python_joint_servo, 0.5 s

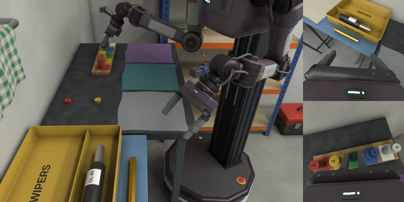R joints -1 -12 44 119 0 -78 -14, 413 -494 889, 46 -30 -84, -55 -84 0, 25. L joints -24 -8 18 136 -34 -63 17, 442 261 934, 71 0 -71, 0 -100 0, 110. Torso joints 757. Base. Camera 773 734 1422, -38 -72 -58, -89 46 1
right.servo_j([-0.011, -0.202, 0.772, 2.071, -0.001, -1.357, -0.242])
right.gripper.move(0.025)
left.servo_j([-0.419, -0.134, 0.318, 2.375, -0.592, -1.108, 0.302])
left.gripper.move(0.110)
torso.move(0.757)
base.move(0.000, 0.000, 0.000)

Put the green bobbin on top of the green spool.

right.servo_j([-0.008, -0.205, 0.776, 2.067, -0.002, -1.352, -0.246])
right.gripper.move(0.044)
